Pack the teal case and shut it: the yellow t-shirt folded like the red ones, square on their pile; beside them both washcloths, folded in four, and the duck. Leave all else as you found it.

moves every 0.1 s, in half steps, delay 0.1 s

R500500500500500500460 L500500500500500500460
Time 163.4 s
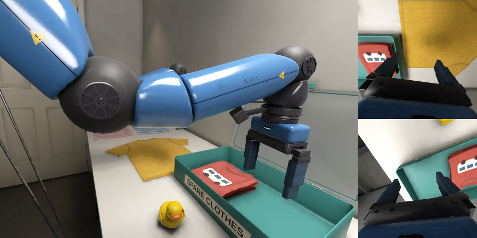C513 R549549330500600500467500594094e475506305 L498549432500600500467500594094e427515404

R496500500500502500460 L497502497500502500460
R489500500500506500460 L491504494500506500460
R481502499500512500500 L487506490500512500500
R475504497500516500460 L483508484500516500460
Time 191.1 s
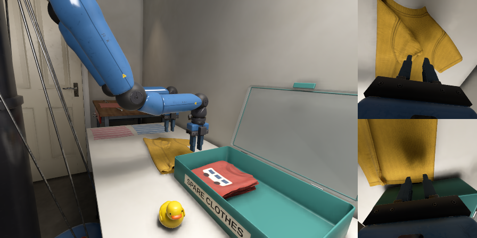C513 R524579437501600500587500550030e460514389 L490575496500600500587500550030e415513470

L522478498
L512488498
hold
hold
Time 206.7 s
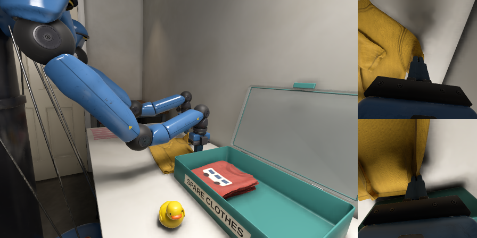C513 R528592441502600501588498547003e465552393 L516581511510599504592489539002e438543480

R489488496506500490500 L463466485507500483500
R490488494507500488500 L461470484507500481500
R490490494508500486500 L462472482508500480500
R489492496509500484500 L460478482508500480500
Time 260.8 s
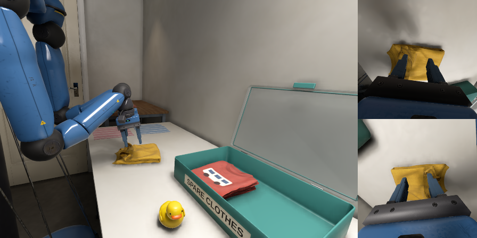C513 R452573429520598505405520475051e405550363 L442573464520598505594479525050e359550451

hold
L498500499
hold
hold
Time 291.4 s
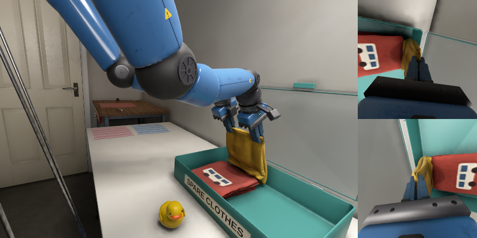C513 R573548393543587525425550457008e493496320 L557548420543587525575450543008e454496388

R474506485 L474506485
R474510485 L476510486
R476516486 L476514486
R477520487 L477520487
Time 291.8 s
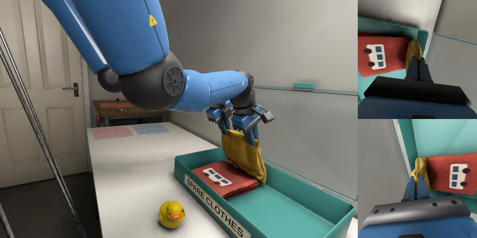C513 R567550389543587525425550457008e489500316 L551550417543587525575450543008e448500386

R477522487 L478522489
R478522489 L478522489
R482520491 L483520489
R488516493 L486518492
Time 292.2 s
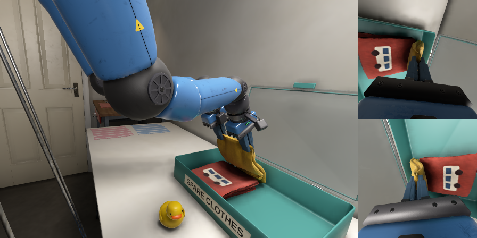C513 R563555387543587525425550457008e484503312 L547555414543587525575450544008e443503384

R491514494 L491512496
L496506499
hold
hold
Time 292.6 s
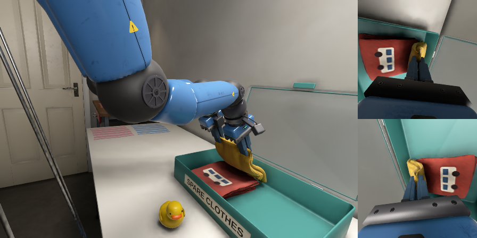C513 R561557386543587525425550457008e483504311 L545557414543587525575450543008e441504383

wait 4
R501498498
hold
hold
hold
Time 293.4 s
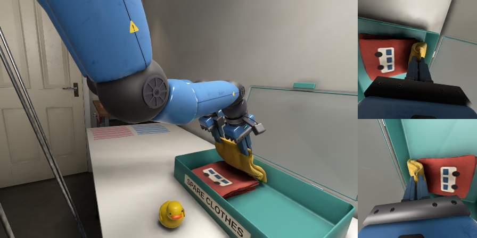C513 R561557386543587525425550457008e483504311 L545557414543587525575450543008e441504383

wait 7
R496502499 L497502497
R493506495 L493506495
R488510493 L488508493
R484512491 L484512491
R482516491 L482516491
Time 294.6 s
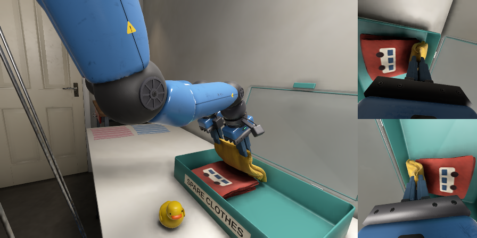C513 R560558385543587525425550457008e482504310 L544558413543587525575450544008e440505383

R481518488 L481518488
R477520487 L477520487
R477522487 L477520487
R477522487 L477520487
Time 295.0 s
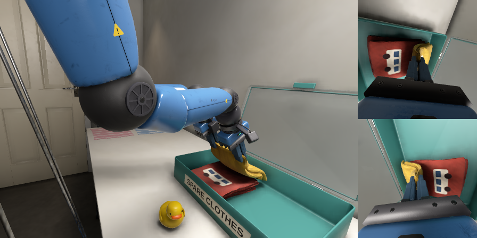C513 R556562382543587525425550457008e479506307 L540562410543587525575450544008e436506382

R477522487 L479520487
R479520487 L478522489
R479522487 L478522489
R478522489 L477522487
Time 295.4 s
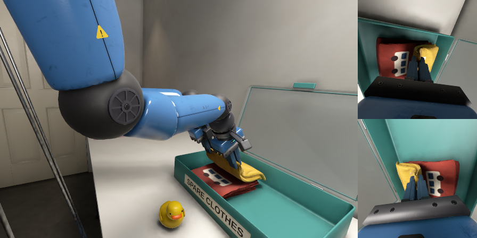C513 R551567380543587525425550457008e475508303 L535567408543587525575450544008e431508380

R477522487 L477522487
R479522487497500501500 L479522487498500499500
R479522487 L479522487
R479522487 L479522487499500502500
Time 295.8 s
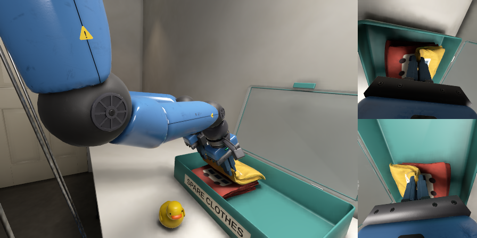C513 R546572377543587525425550457008e472509300 L530572405543587525575450544008e426509379

R479522487499500502500 L478522489
R478522489 L480522490499500502500
R478522489499500504500 L481522488497500503500
R483520489 L483520489
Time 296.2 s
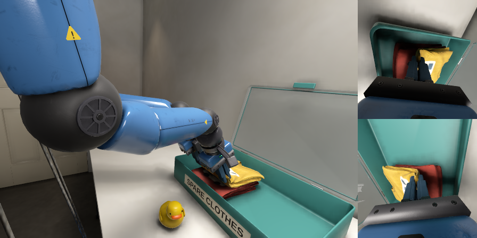C513 R542577374542587524424549456008e470510298 L526577402542587524576451544008e423510378

R487516490499500504500 L484516491499500504500
R490512494499500504500 L488512493499500504500
R491508494 L493508495
L496504499499500502500
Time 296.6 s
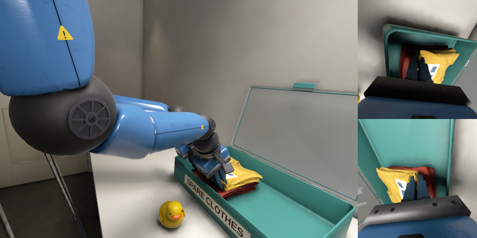C513 R539581373540589523423546456008e469510297 L522581400540589523577454544008e421510378

R498502499
hold
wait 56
R500500500497498501500 L498500499
R500502500497498503500 L498502499499498502500
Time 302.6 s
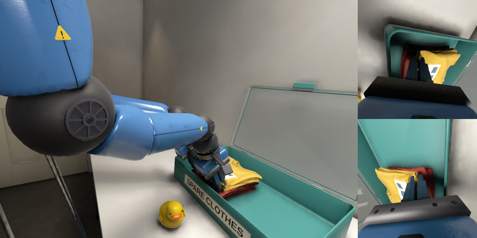C513 R538581372540589523423546456009e468510296 L522581400540589523577454544008e421510378

R498502499499498504500 L497502497497496503500
R499502497499496504500 L497502497497496503500
R499504497496496505500 L497502497499496504500
R499504497496496505500 L495502496499496504500
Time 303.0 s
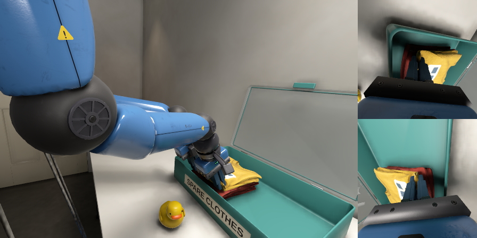C513 R538581372538590523423544454009e469510297 L522582400538590522577456546008e422510378

R501502498499496504500 L495504496498496506500
R501504498499496504500 L495504496496496505500
R499504497497496503500 L494504498497496503500
R498504499497498503500 L496504499
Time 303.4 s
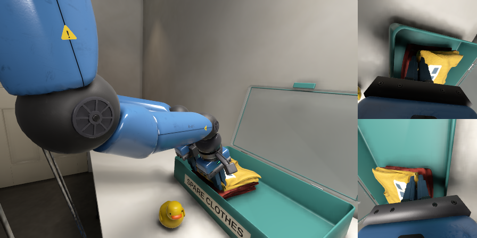C513 R538582372535591522423542451009e470510297 L521582399535591522577458549008e423510378

hold
hold
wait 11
R499500497499500502515 L496500499499500502516
R499496497 L496496499
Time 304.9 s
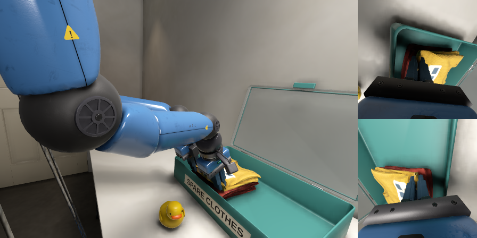C513 R538582372534591522424541450009e470510298 L521582399535591522576459550008e423510378

R498494499 L496494499
R500492500 L498492499
R498490499 L498492499
R496490499 L496490499
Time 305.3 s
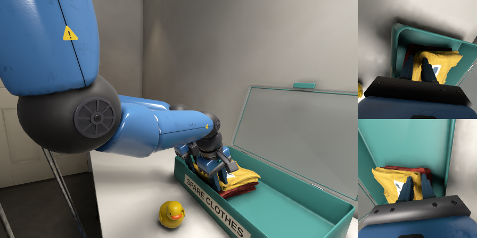C513 R538581372533592522423540450024e470510297 L520581398534591522576459550024e422510378

R494486498 L495486496
R493482495 L493482495
R491478494 L491476494
R490472494 L490472494
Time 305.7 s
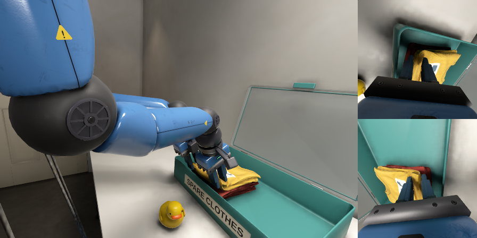C513 R537578371533592521423540450024e469510296 L519578398534591522576459550024e420510378

R490464494 L490466494
R488462493 L490462494
R487460495 L490460494
R489460496 L488462493
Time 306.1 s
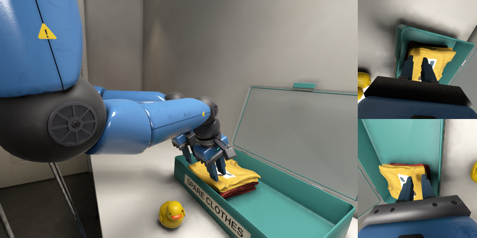C513 R534570369533592521423540450024e466511293 L517570396534591522576459550024e417511377

R491466494 L489466496
R491474494 L493472497
R494486498 L496484499
hold
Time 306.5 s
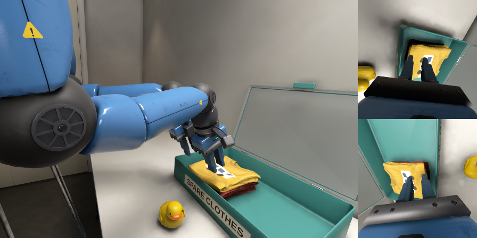C513 R532563368533592522423540450024e465511291 L515563395534591522576459550024e415511377

L500500500
hold
R500498500
hold
hold
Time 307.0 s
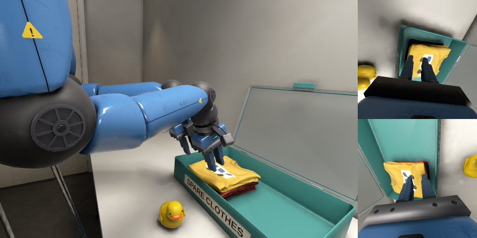C513 R532562368533592521423540450024e465511291 L514562395534591522576459550024e414511377

L502498501
hold
hold
hold
B500501500
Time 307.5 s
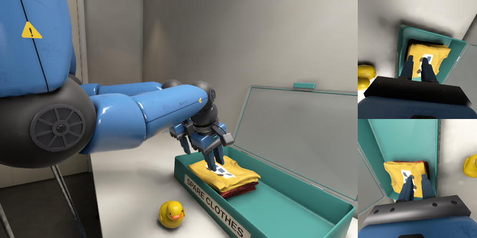C513 R532562368533592521423540450024e465511291 L515562395534591522576459550024e415511377

B501506501
R500500500 B502513503
B503520504
L498502506 B504527505
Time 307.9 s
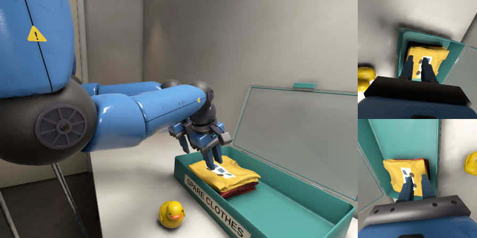C513 R531562372533592522423540450024e464511294 L513562398534591523576459550024e414511379

B505533507
B506539508
B506543509
B507548510
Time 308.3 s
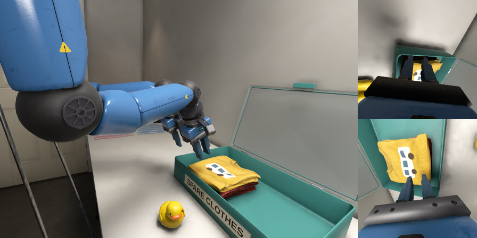C513 R524562389533592522425540448024e459511308 L506562416533591523575459552024e407511393

B508553511
B508557511
B508560512
B509562513
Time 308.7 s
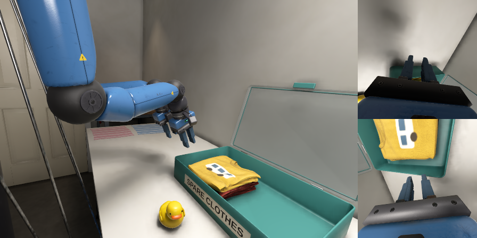C513 R512562415532592524426540445024e451511331 L493562441533591524573459554024e396511414

B509564513
B509566513
B509567514
B510566514
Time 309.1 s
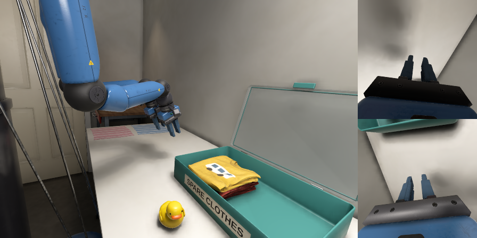C513 R497562446531592525429540442024e439511360 L477562471532591525571459557024e382511440

B510565513
B509565513
B508563513
B508559512
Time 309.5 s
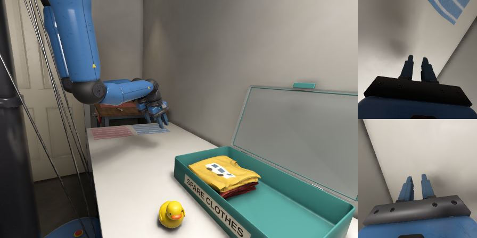C513 R481562477530592526431540439024e427511388 L460562501531591527569459560024e366511466

B508556511
B508552511
B507547510
B506542509
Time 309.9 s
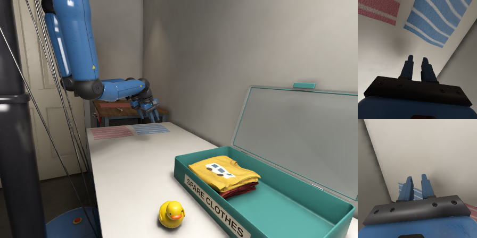C513 R466562502529592527433540437024e415511412 L444562526530591528566459563024e351511488

B506537507
B505532506
B504525505
B502518504
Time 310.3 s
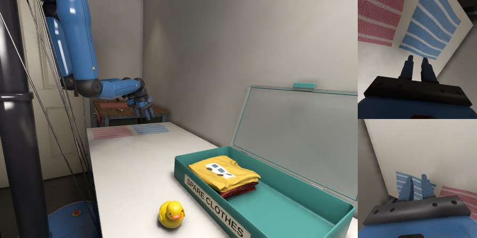C513 R456562518529592527435540435024e406511428 L434562541529591528565459564024e341511502

B502512503
hold
hold
hold
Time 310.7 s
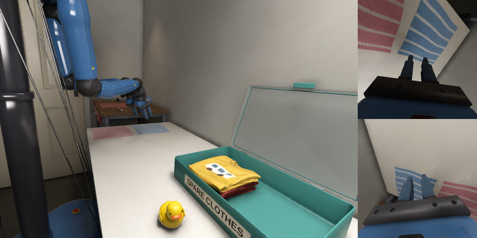C513 R453562523529592528435540435024e403511433 L431562545529591528565459565024e337511507

hold
hold
hold
hold
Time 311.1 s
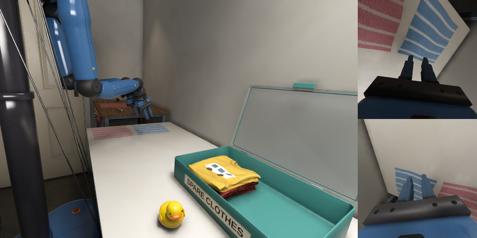C513 R454562522528592528435540435024e404511433 L431562545529591529565459565024e337511506

hold
R501498498e500508500 L501498498e500508500
Re500514500 Le500514500
Re501520503 Le502520501
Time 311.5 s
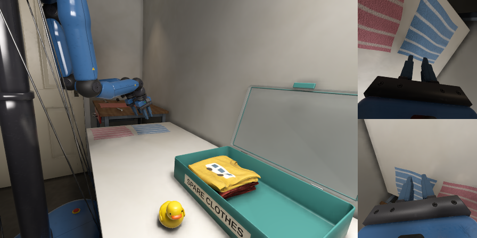C513 R453562522528592528435540435024e403512433 L431562545529591529565459565024e337512507

Re501524503 Le502524501
R499498502e501530503 L499498502e504530501
Re502532505 Le504532501
Re502536505 Le506536502
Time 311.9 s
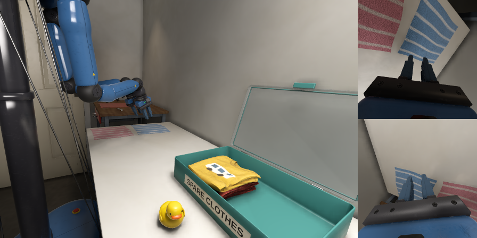C513 R453562522528592528435540435024e404517433 L431562545529591529565459565024e337517507

Re504538506 Le507538503
Re503540508 Le510540502
Re505540509 Le510540502
Re504540510 Le512540503
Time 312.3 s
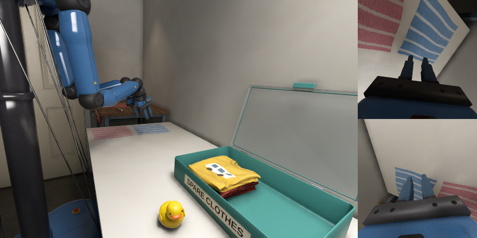C513 R453562522528592528435540435024e404525435 L431562545529591529565459565024e339525507

Re506538511 Le512540503
Re506538513 Le514538503
Re506536513 Le514536503
Re506532511 Le514532503
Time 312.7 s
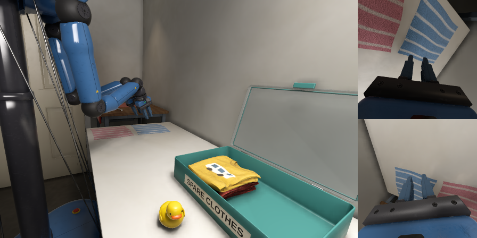C513 R453562522528592528435540435024e405534437 L431562545529591529565459565024e341534508

R500500500e504528510 Le512528503
Re504524510 Le510524502
Re503518508 L500502500e507518503
R500502500 Le506512502
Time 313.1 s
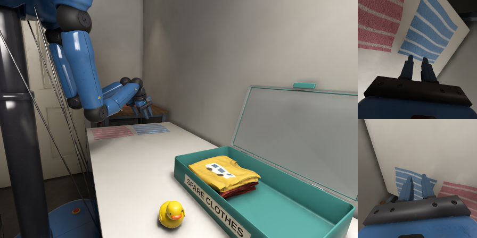C513 R453562522528592528435540435024e406541439 L431562545529591529565459565024e344541508

hold
hold
hold
hold
R500502506499502502510 L502502512499502502510
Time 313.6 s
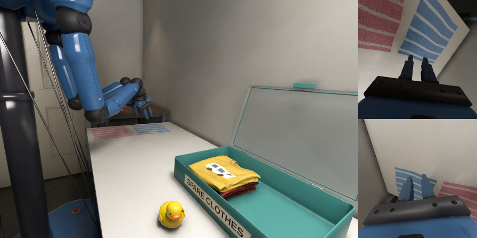C513 R454562522528592528435540435024e407542440 L431562545529591529565459565024e344542508

R500504515496504505500 L503506525496504505500
R503508525495506507500 L505510541493506506500
R504514534493508508500 L506512554493508508500
R506518539491510511500 L508516561491510511500
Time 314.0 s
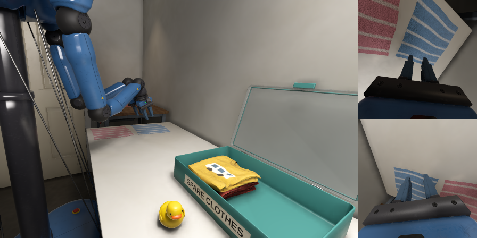C513 R454564526526594524431535437034e408541444 L432564551527593524568464564024e347541511

R505520541491512511500 L508520566490512513500
R506524539491512511500 L508524566491512511500
R505526536491510511500 L507526563491510511500
R505528536491510511500 L506528561491510511500
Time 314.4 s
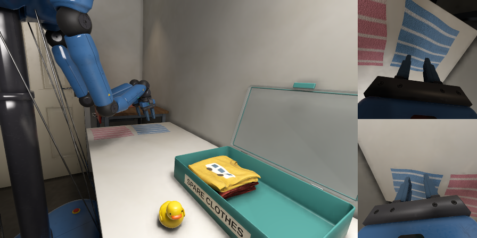C513 R455569535519597515423524441034e413537455 L434569566519597515577475559034e355538519

R505530535491510511500 L506530561491512511500
R505532535490512513500 L507532559491512511500
R507532535492512514500 L507532557493510512500
R509534532494510510500 L505536556493510512500
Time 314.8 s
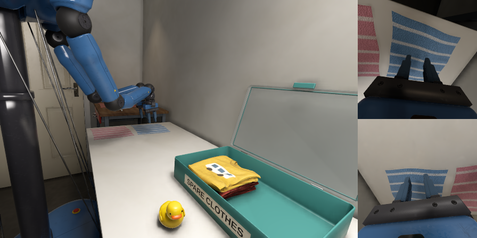C513 R457576543510599507417512446034e418531466 L435576579511599507583487554034e363533529

R508538529494510510500 L506538554494510510500
R505540526494510510500 L505538547494510509500
R506538522496508509500 L503538540496508509500
R505530515498506506500 L503532529497506507500
